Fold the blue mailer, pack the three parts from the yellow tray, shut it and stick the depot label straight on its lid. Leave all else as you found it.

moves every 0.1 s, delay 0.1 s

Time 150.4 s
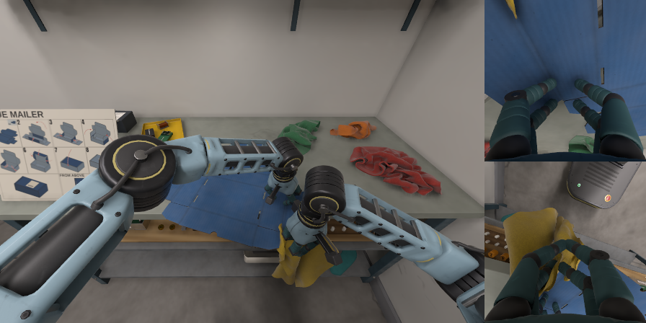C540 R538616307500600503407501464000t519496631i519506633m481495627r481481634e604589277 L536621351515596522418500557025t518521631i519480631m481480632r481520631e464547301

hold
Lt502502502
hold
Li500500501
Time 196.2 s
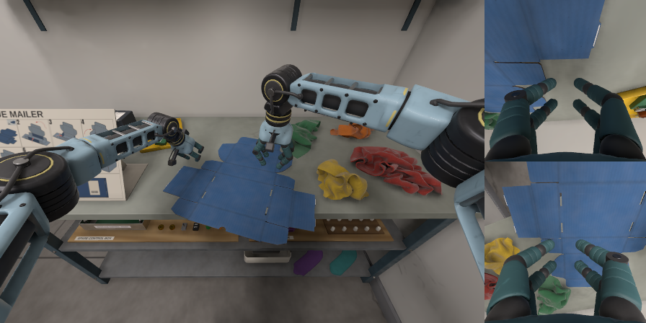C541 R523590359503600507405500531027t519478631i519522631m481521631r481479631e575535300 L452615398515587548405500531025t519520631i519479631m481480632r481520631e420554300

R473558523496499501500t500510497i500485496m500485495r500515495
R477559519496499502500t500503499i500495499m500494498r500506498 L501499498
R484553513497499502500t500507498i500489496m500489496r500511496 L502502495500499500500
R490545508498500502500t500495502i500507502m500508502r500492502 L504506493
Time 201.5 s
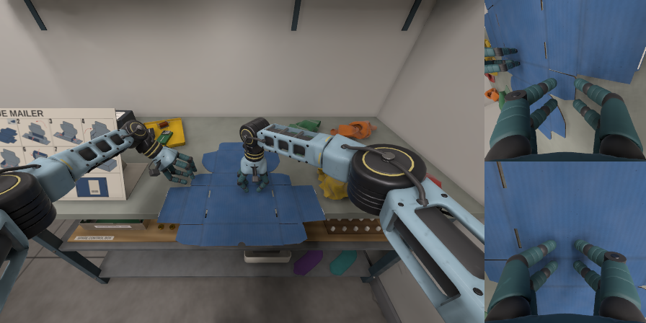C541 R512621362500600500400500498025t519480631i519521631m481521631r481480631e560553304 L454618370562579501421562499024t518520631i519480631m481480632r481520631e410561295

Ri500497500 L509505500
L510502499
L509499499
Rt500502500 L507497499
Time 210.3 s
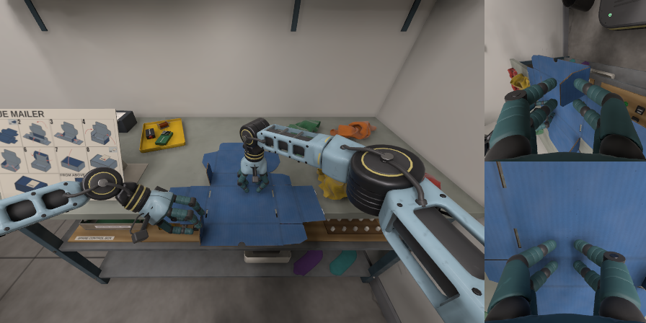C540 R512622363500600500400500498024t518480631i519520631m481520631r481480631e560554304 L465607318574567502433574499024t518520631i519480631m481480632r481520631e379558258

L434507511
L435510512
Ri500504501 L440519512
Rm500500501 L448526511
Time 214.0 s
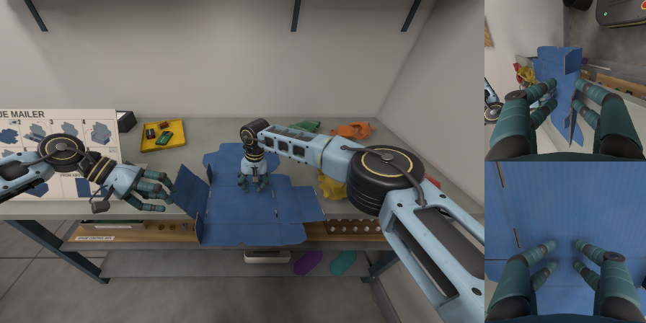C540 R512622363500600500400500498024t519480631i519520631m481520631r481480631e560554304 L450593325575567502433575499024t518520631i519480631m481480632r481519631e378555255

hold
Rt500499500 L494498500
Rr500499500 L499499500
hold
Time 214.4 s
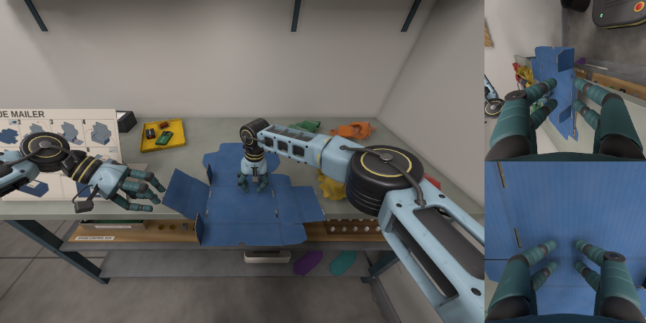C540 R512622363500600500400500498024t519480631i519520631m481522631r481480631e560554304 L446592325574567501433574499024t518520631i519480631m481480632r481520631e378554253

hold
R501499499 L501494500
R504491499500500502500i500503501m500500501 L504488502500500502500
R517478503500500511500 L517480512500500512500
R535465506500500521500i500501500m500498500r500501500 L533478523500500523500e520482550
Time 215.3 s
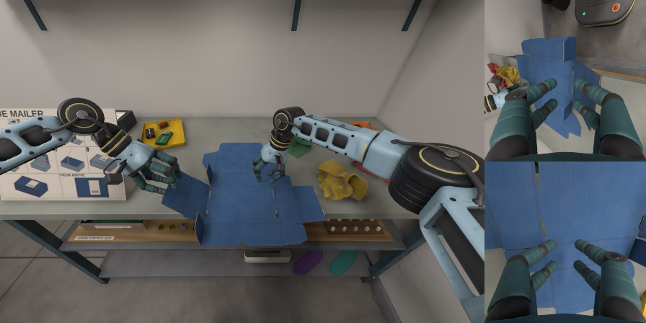C541 R528610366471596499404471498026t519479631i519521631m481521631r481480631e585553300 L460587337550586500414550499024t518520631i519480631m481480632r481520631e390547278

R560505513500500524500 L554535542501499520500
R548513509500501521500 L554539540501500519500
R531518505500501517500t500501500 L552544538501500520500
R517518502500500513500 L548548535501500520500
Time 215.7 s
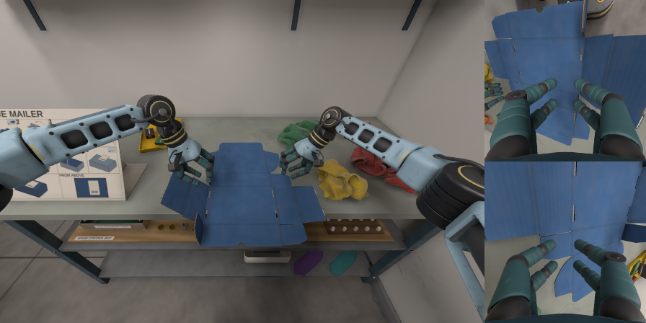C541 R546612371446584499416446499025t519479631i519521631m481521631r481480631e592560296 L477599351529596499404529498024t518520631i519480631m481480632r481520631e413546296

R507512500500500508500 L538546528502500520500
L528542520502500517500
L517533512502500514500
L509526505501500511500
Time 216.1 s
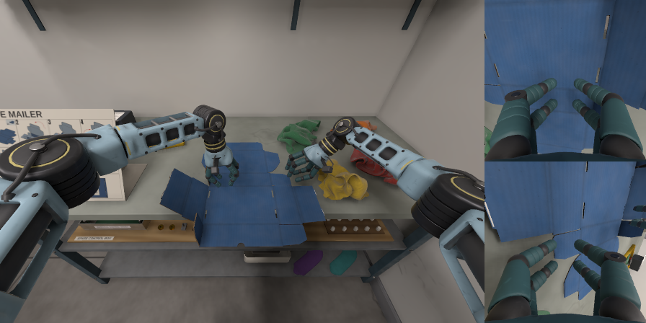C541 R549615371438579499421438499024t519480631i519521631m481521631r481480631e591563296 L489614360508600499400508499024t518520631i519480631m481480632r481520631e437550303

L504520502501500507500
L501517500
L499515499
L499512499
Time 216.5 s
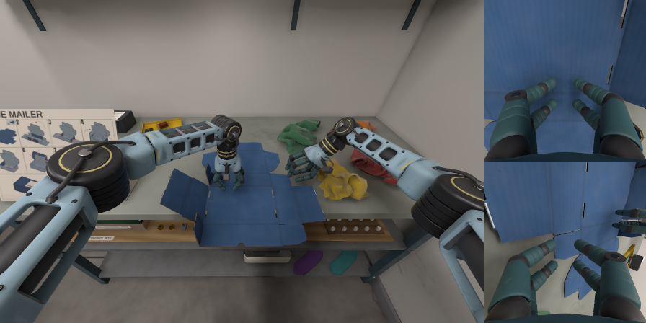C541 R549615371438579499421438499024t519480631i519521631m481521631r481480631e591563296 L491621362500600500400500499024t518520631i519480631m481480632r481520631e442553303

L499508499
Lm500499500
hold
hold
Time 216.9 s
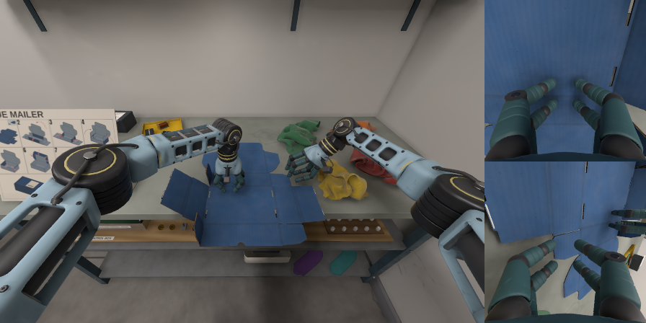C540 R549615372438579499421438499024t519480631i519521631m481521631r481480631e591563297 L491622363500600500400500499024t518520631i519480631m481480631r481520631e443554304

R499500500
R499501500
R498505500 Lt501500500
R497509499
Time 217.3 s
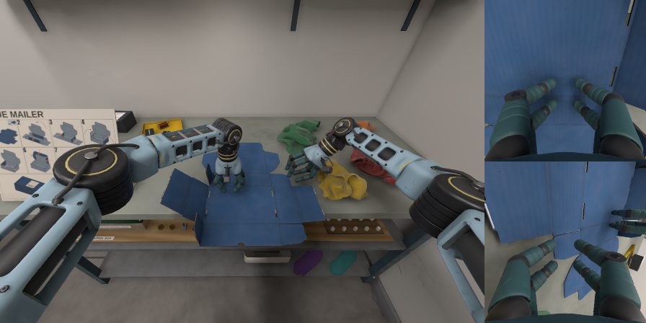C540 R549616372438579499421438499024t519480631i519521631m481521631r481480631e591563297 L491622363500600500400500499024t518520631i519480631m481480631r481520631e443554304

R496512499 Li500500501
R495511499
R493508500 Lt500500501r500501501
R491504500
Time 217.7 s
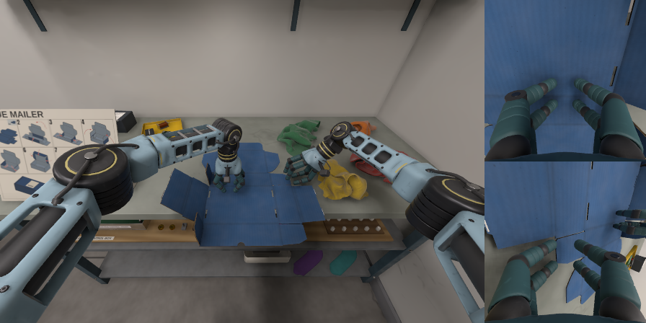C541 R548620372438579499421438499024t519480631i519521631m481521631r481480631e590565297 L491622363500600500400500499024t519520631i519480631m481481631r481520631e443554304

R491501499 Li500499501
R492498499
R495496499 Lm500499501r500501500
R496495499
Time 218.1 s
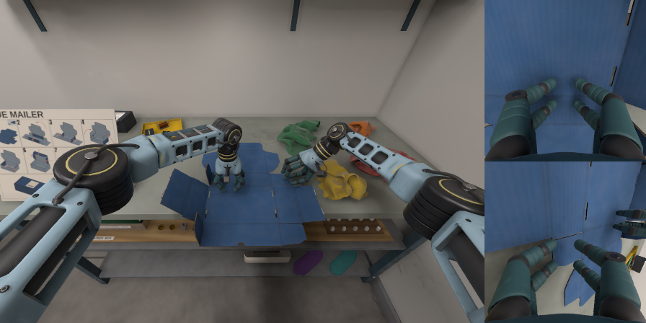C540 R545619372439579499421439499025t519479632i519521631m481521631r481479631e589565297 L491622363500600500400500499023t519520631i519480631m481480631r481520631e443554304

R496492499 Lm500498501
R496489499t500501499
R495485499
R493482499t500502499
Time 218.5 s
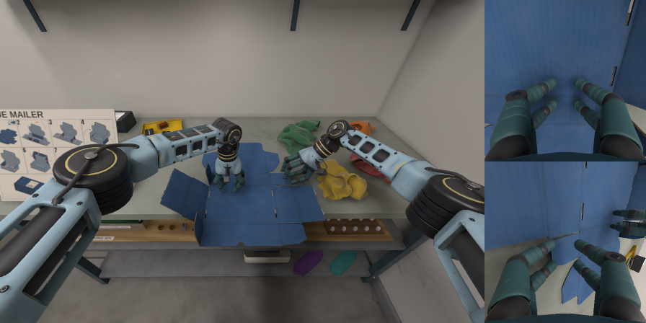C540 R545617372439579499421439499026t519478631i519521631m481521631r481478631e590564297 L491622363500600500400500499023t519520631i519480631m481480631r481520631e443554304

R490479499500499503500r500503499 Li500498501
R487477499500499505500t500503499 Lt500501500
R483476499500500507500t500502500i500499500m500498500
R479478499500500508500t500505499i500493498m500493498r500508498
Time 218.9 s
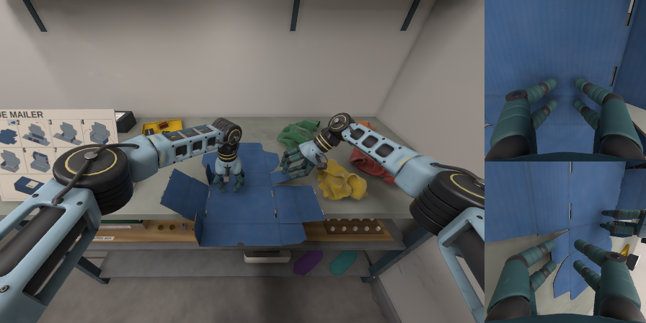C540 R542609372436577499423436499025t519479631i519521631m481520631r481478631e590561297 L491622363500600500400500499024t519520631i519481631m481481631r481520631e443554304

R474481499500500509500t500507498i500489497m500489496r500512497 Lm500497500
R470485499500500509500t500507498i500489496m500489496r500512496
R467489499499500509500i500493498m500494498r500508498 Li500497501
R466494499499500508500t500493502i500508502m500508502r500493502
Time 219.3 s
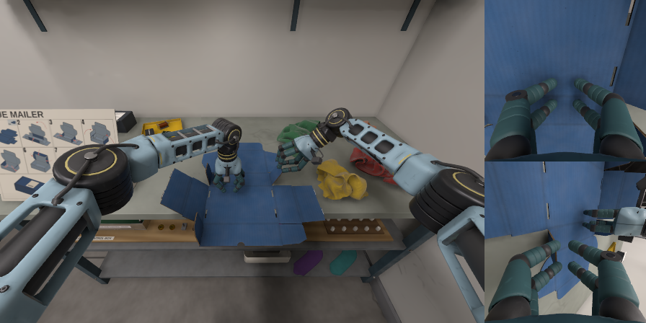C540 R534604372429571499429429499007t519487629i519510628m481510628r481490628e590561298 L491622363500600500400500499024t519520631i519480631m481479631r481520631e443554304

R468502499t500493502m500510503
R470509499500500503500t500494502i500509503r500491503
R470515498 Lm500499501
R472519499 Lt499501501
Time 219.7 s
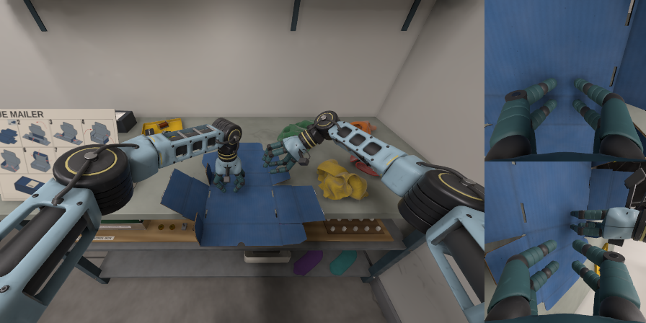C541 R524605371426567498433426499023t519480631i519519631m481519631r481481631e586564299 L491622363500600500400500499024t519520631i519480631m481479631r481520631e443554304

R473521499
R477522499 Li500497501
R482522499
R487520499 Lt500501501
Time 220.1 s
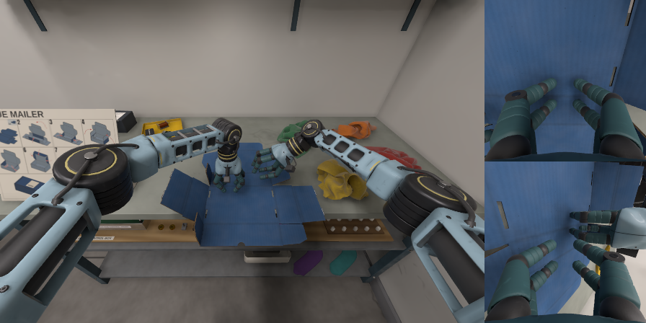C540 R516613371426567498433426499024t519480631i519520631m481519631r481480631e581567300 L491622363500600500400500499024t518520631i519480631m481479631r481520631e443554304

R492516500 Lm500500501
hold
R504493500
R515477500 Lt500502501m500501500
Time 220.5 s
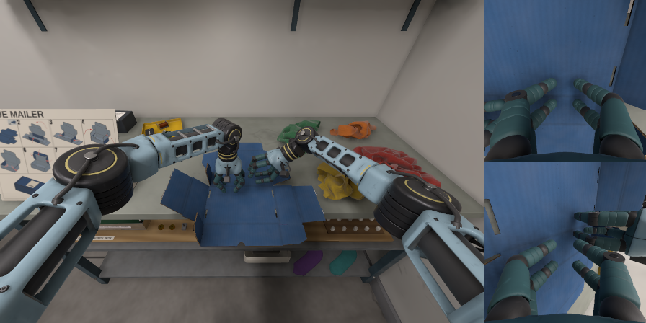C540 R514616371426567498433426499024t519480631i519520631m481519631r481480631e579568300 L491622363500600500400500499024t518520631i519480631m481479631r481520631e443554304

R533469500
R547471498e528484493
R553481488
R551492475 Lt500502500
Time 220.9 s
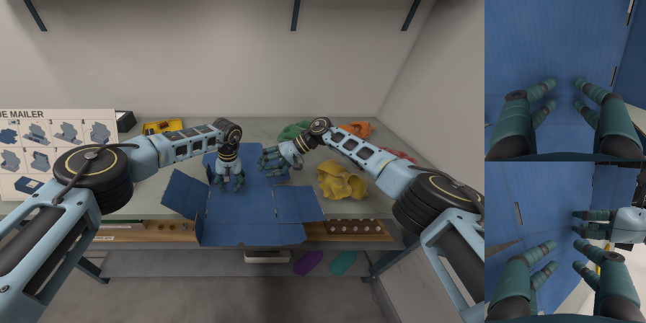C540 R527607371426567499433426499024t519480631i519520631m481519631r481480631e589564298 L491622363500600500400500499024t518520631i519480631m481479631r481520631e443554304

R543499461 Lm500501500
R536502451 Li500498501
R529504445 Lm500501500
R524505441
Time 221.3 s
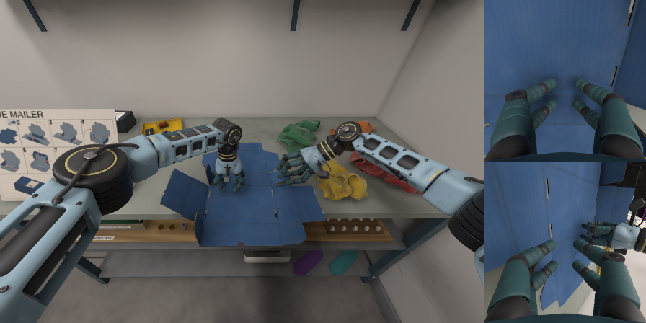C540 R540607357426567500433426499024t519480631i519520631m481519631r481480631e608563285 L491622363500600500400500499024t518520631i519480631m481480631r481520631e443554304

R520506440 Lm500501500
R518507439 Li500497501
R516510439 Lt500501501
R514513440
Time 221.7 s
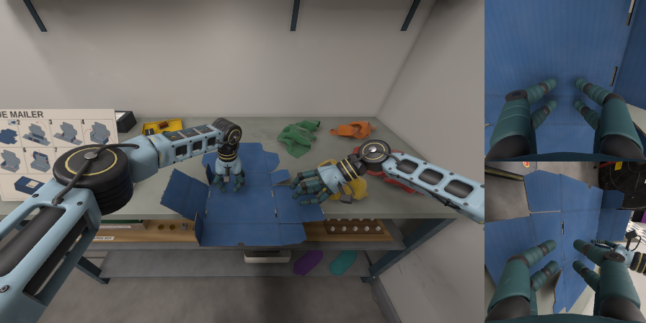C540 R547609337426567500433426499024t519480631i519520631m481519631r481480631e621562269 L491622363500600500400500499024t518520631i519480631m481480631r481520631e443554304

R511520442
R508525448
R504521464 Li500497501
R501512480
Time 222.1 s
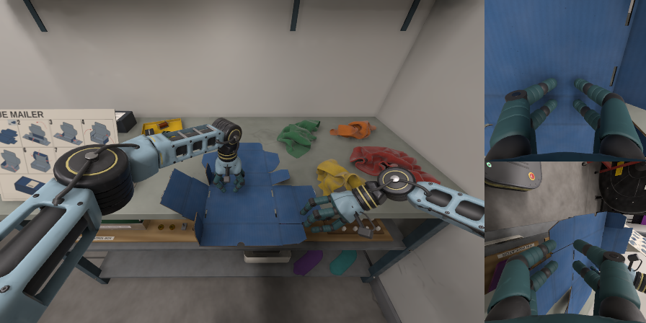C540 R551616320426567499433426499024t519480631i519520631m481519631r481480631e627561255 L491622363500600500400500499024t518520631i519480631m481480631r481520631e443554305

hold
R499501498 Lm500502500
hold
hold
hold
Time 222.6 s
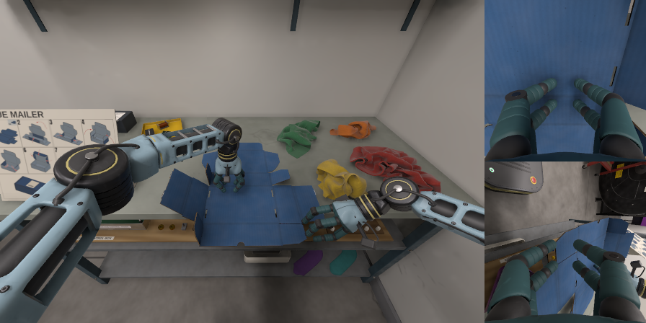C540 R551617318426567498433426499024t519480631i519520631m481519631r481480631e627561254 L491622363500600500400500499024t518520631i519480631m481480631r481520631e443554304

hold
R498500501 Li500496501
hold
R498500501
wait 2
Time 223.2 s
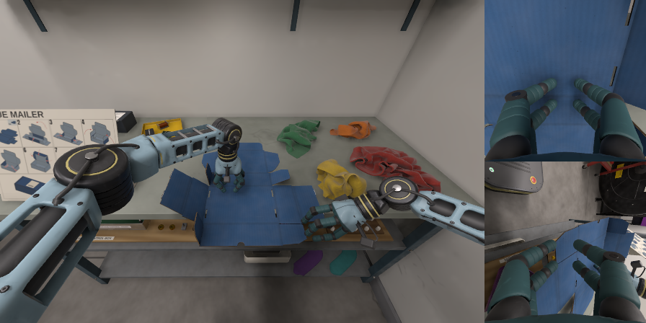C540 R551617318426567498433426499024t519480631i519520631m481519631r481480631e627561255 L491622363500600500400500499024t518520631i519480631m481480631r481520631e443554304

R497512500
R494522500
R486522500
R479512499
R479497499
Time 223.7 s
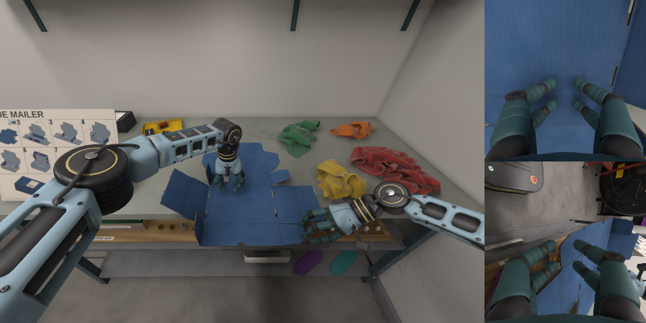C540 R548623319426567498433426499024t519480631i519520631m481519631r481480631e626563257 L491622363500600500400500499024t518520631i519480631m481480631r481520631e443554304

R484485499
R488476500
R488471500
R483469500
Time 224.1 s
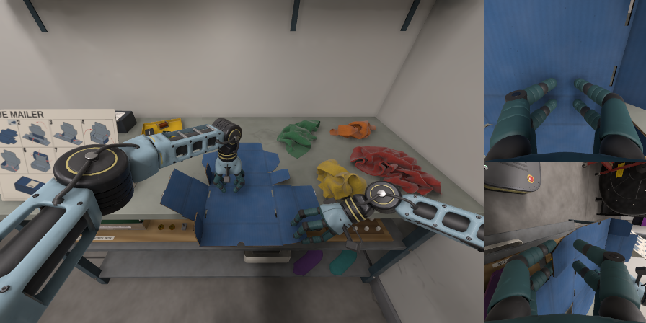C540 R543619318426567498433426499024t519480631i519520631m481519631r481479631e625562258 L491622363500600500400500499024t518520631i519480631m481480631r481520631e443554304

R478470500
R472474499e496493513 Lm500503499
R467478499t500501500e493495518
R462486499 Lt501501500
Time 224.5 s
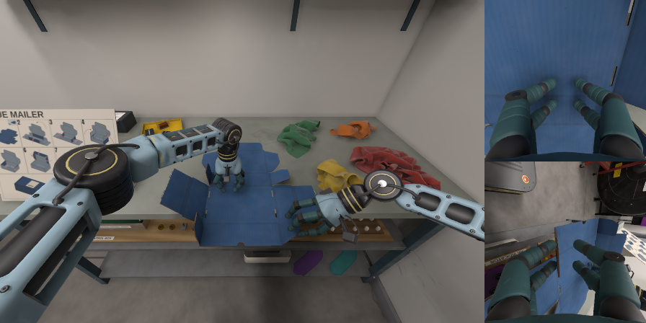C540 R536609318426567499433426499024t519479631i519520631m481519631r481479631e624560262 L491622363500600500400500499024t518520631i519480631m481481631r481520631e443554304

R460494499 Lm500500501
R461504499 Lm500498500
R464511499r500502500 Lm500498501
R470517499 Lt500502501
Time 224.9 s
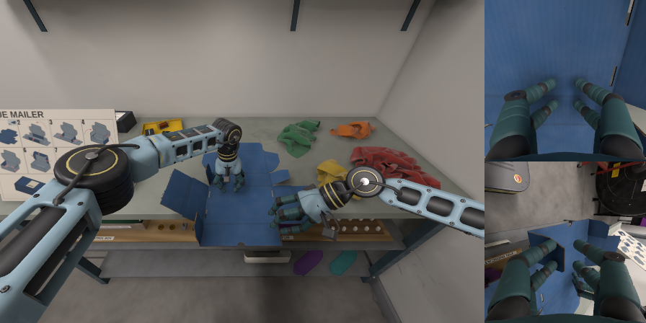C540 R523608318426567498433426499024t519480631i519520631m481519631r481479631e620562270 L491622363500600500400500499024t519520631i519480631m481482631r481520631e443554304

R476520499
R482520499 Lm500498501
R488518499r500500499
R492514499r500499500 Li500497502
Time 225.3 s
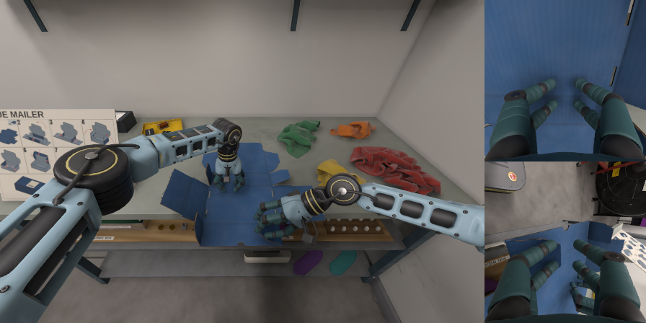C540 R516614318426567498433426499023t519480631i519520631m481519631r481481631e617565275 L491622363500600500400500499024t519520631i519480631m481481631r481520631e443554304

R497509500 Lm500497501
R504493500t500499500
R515478500 Lt499502501m500497500
R531469501
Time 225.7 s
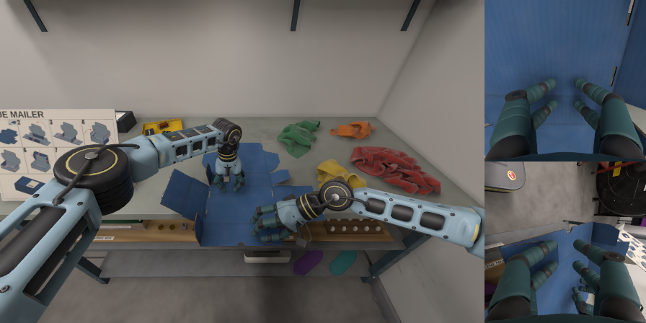C540 R515615318426567498433426499023t519480631i519520631m481519631r481481631e618565274 L491622363500600500400500499024t519520631i519480631m481481631r481520631e443554304

R545471502 Lm500497500
R553479511500500499500 Li500497501m500499500
R554488522 Lm500501500
R547495537500499498500
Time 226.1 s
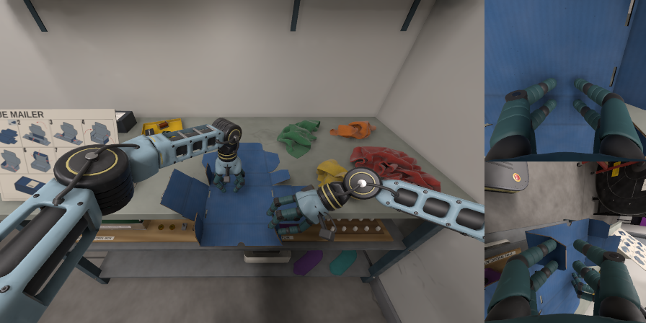C540 R530607320426567499433426499024t519480631i519520631m481519631r481480631e623561265 L491622363500600500400500499024t518520631i519480631m481478631r481520631e443554304

R539498548500499498500
R531500556 Lm500501500
R525501560500500498500 Lm500501500
R520503562500501497500e474502538
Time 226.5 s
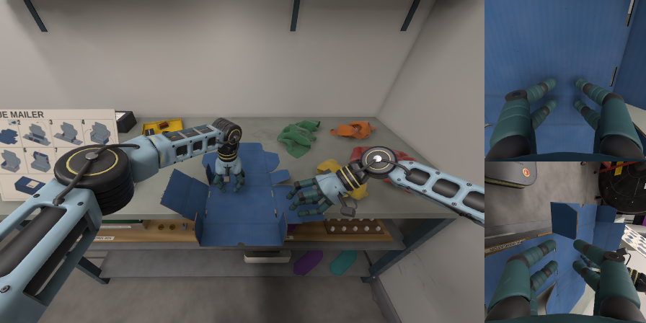C540 R543606335427568498432427499024t519480631i519520631m481519631r481480631e619562272 L491622363500600500400500499024t518520631i519480631m481479631r481520631e443554304

R516505563e467502543 Lm500502500
R512507564501501497500e460503545
R509511563e451504548
R505512554501501497500 Lt500501500
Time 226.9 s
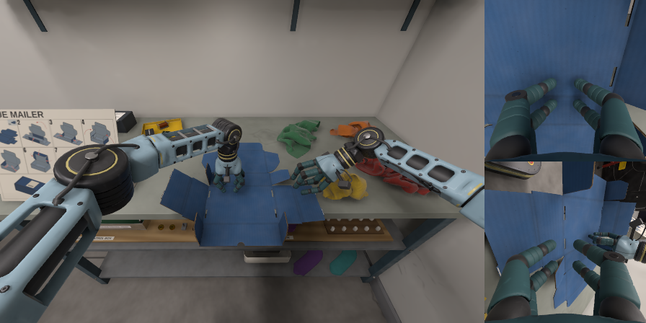C540 R549608356429570498430429499024t519480631i519520631m481519631r481480631e607563286 L491622363500600500400500499024t518520631i519480631m481480631r481520631e443554304

R501514543
R498512531
R497511521 Li500497501
R497507512
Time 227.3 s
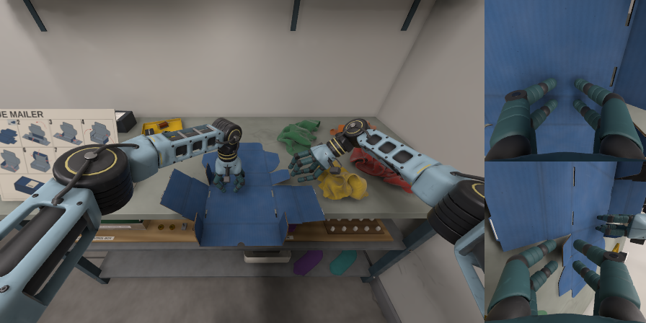C540 R550612370430571498429430499024t519480631i519520631m481519631r481480631e593564296 L491622362500600500400500499024t518520631i519480631m481480631r481520631e443554304

hold
R499501501500500499500
Lr500499500
R499500500 Lt501501501
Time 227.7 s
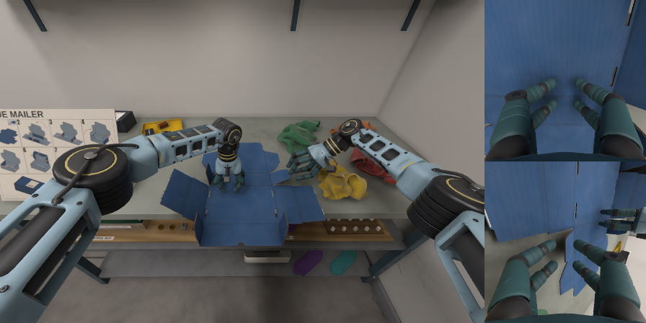C540 R550613372430572498428430499024t519480631i519520631m481519631r481480631e590564297 L491622363500600500400500499024t518521631i519480631m481480631r481520631e443554304

hold
Lt501500501
hold
R495501499 Lt500501501
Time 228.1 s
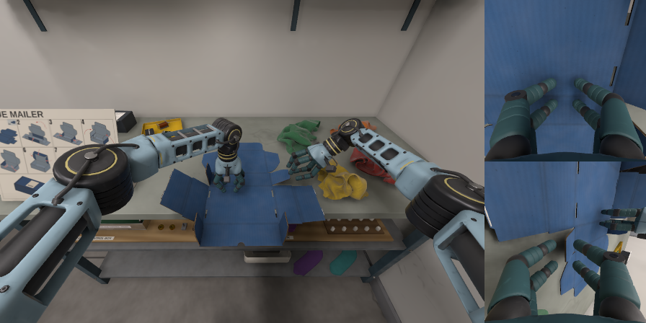C541 R550613372430572498428430499024t519480631i519520631m481519631r481480631e590564297 L491622363500600500400500499024t519520631i519479631m481480631r481520631e443554304

R487505499
R480508499 Li500498501r500501500
R477510499
R479505499 Lm500499500
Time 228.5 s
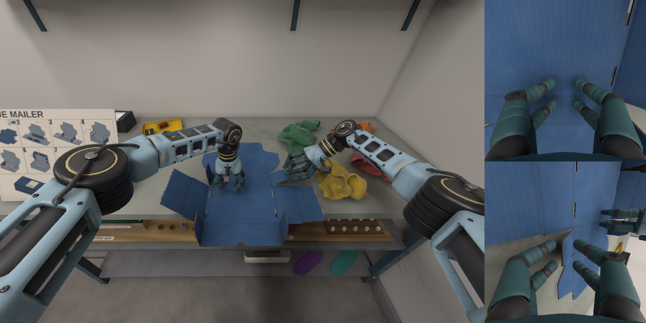C541 R545615372430572498428430499024t519480631i519520631m481519631r481480631e589565297 L491622363500600500400500499024t519520631i519479631m481481631r481520631e443554304

R482496498500500501500
R483487499500500503500 Lt500501500i500499501
R483480499500500505500
R479479499500500505500
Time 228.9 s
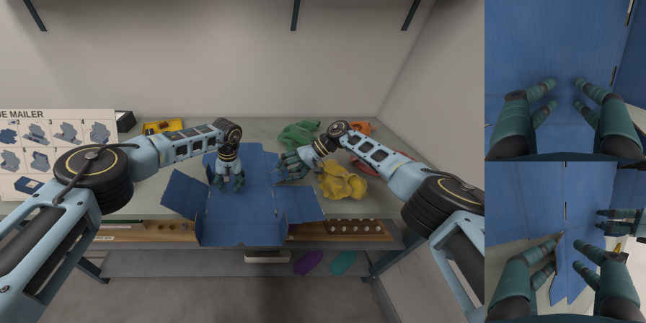C541 R539613372429570498430429499024t519479631i519520631m481519631r481480631e588565298 L491622363500600500400500499024t519520631i519480631m481480631r481520631e443554304

R472479499500500504500
R465483498500500503500
R461489499t500501500 Lr500499500
R461498498
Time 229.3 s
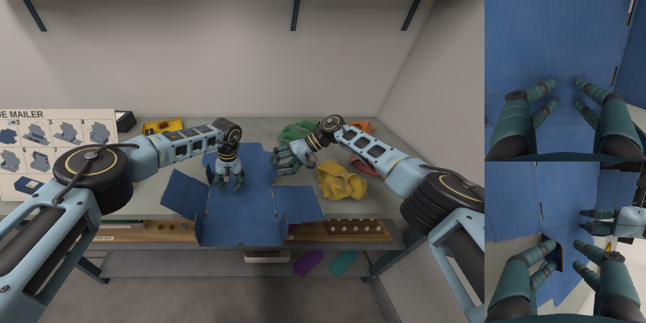C541 R529607372426567498433426499024t519479631i519520631m481519631r481479631e587563298 L491622363500600500400500499024t519520631i519480631m481480631r481521631e443554304

R463506499
R467513498r500502499
R472519499 Lt499501501
R478521499
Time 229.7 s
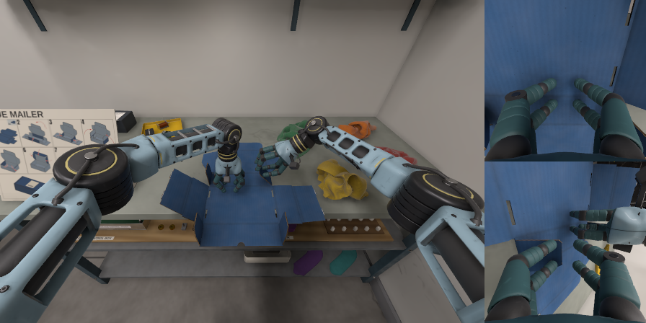C541 R518610372426567498433426499023t519480631i519520631m481519631r481480631e582565300 L491622363500600500400500499024t519520631i519480631m481480631r481520631e443554304

R484521499
R490518499r500500501
R493514499
R500502500
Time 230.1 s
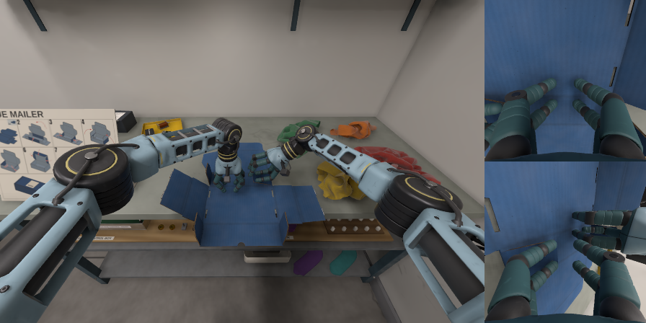C541 R513616371426567498433426499023t519480631i519520631m481519631r481481631e578568301 L491622362500600500400500498024t518520631i519480631m481480631r481520631e443554304

R509484500r500499500
R523471500
R540468500 Lt500501500i500499500
R553474495
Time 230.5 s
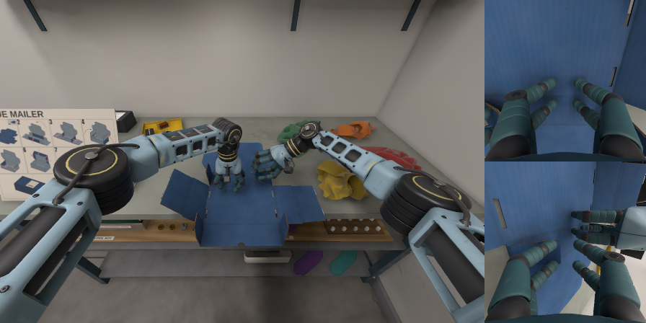C541 R520610372426567499433426499023t519480631i519520631m481519631r481480631e583565300 L491622362500600500400500498024t518520631i519479631m481480631r481520631e443554304

R559484486
R559491475 Li500500501
R556496464
R552498456 L499506498500500500500r500501501
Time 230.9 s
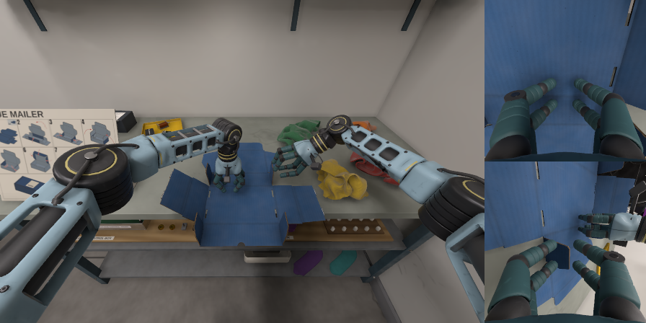C541 R539605365426567499433426499023t519480631i519520631m481519631r481480631e599563292 L491622363500600500400500499024t519520631i519480631m481480631r481520631e443554304

R548499450 Lt500501501
R544500447
R542502445
R539506444 L498506499
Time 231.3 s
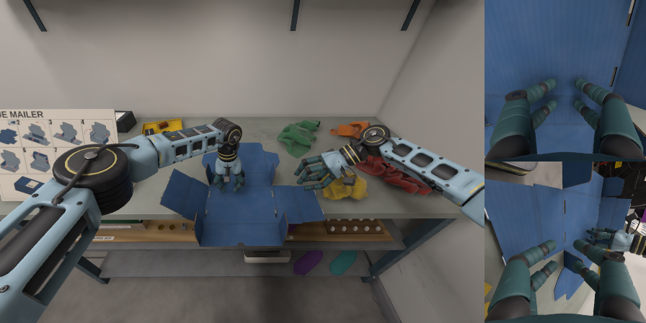C540 R555605349426567499433426499023t519480631i519520631m481519631r481480631e616563276 L491622363500600500400500498024t519520631i519480631m481480631r481520631e443554304

R538510443
R533519446
R527531452
R518533464 Lr500501500
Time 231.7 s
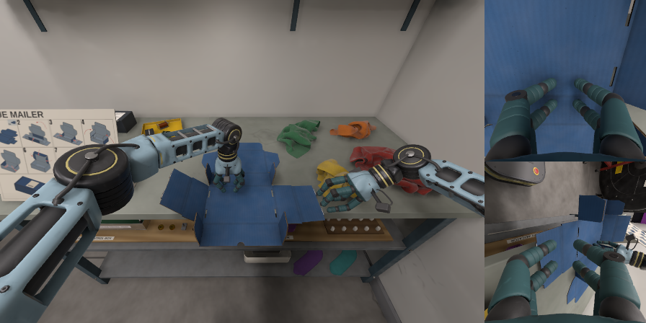C540 R566611332426567499433426499023t519480631i519520631m481519631r481480631e625561259 L491622363500600500400500498024t519520631i519480631m481480631r481520631e443554304

R510523479
R504511491
hold
Lt500501500
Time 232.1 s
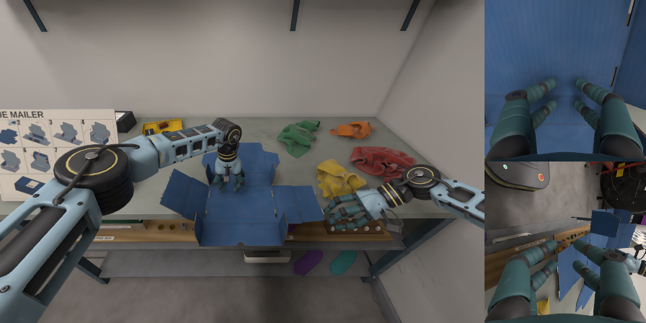C540 R569617326426567499433426499023t519480631i519520631m481519631r481480631e627561255 L491622363500600500400500498024t519520631i519480631m481480631r481520631e443554304

Lt500501500
R498502500 Lt500500501
R497513500 Lt500500501
R494525500
R485524500 Lt500501500
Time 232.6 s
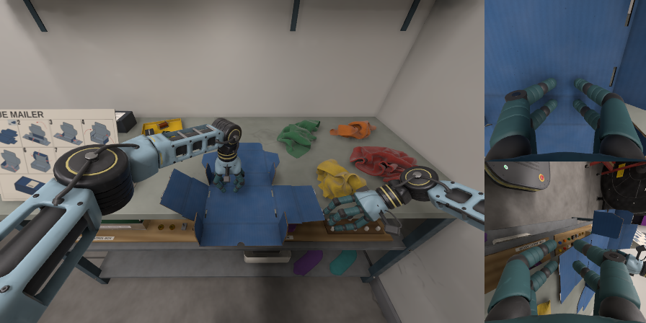C540 R569620326426567498433426499023t519480631i519520631m481519631r481480631e626562256 L491622363500600500400500498024t519520631i519479631m481480631r481520631e443554304

R476514499 Lt500501500
R475500499 Lr500499500
R481490499 Lr500499500
R488478500
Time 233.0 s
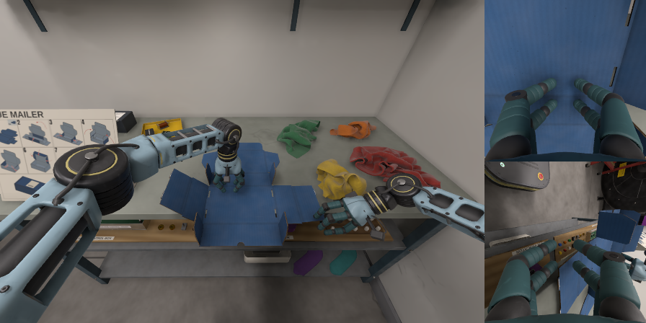C540 R562623326426567498433426499023t519480631i519520631m481519631r481480631e626563258 L491622363500600500400500498024t519520631i519480631m481480631r481521631e443554304

R491467501
R488455502
R482448503
R471445503r500501500e498489509
